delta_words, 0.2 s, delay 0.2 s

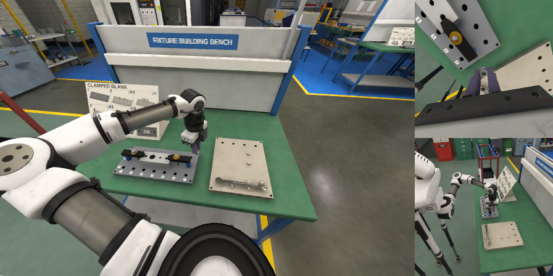R -47 442 388, 0 100 0, 48 0 88, 16. Base. Head 8 44. Camera 555, 0 70 72, 100 0 0

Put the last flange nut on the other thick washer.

R left 82 down 5 near 2 ccw 34 close 16 B500500500
